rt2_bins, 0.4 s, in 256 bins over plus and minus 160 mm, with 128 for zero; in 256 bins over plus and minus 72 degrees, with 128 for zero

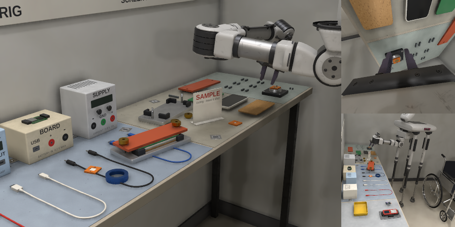R 436 -451 88, 19 -42 -89, 94 -18 29, 34. Base. Camera 348 1233 524, 26 -91 -33, -96 -27 -1

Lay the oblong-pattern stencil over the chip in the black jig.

0 150 206 128 138 131 141 168 128 128 128
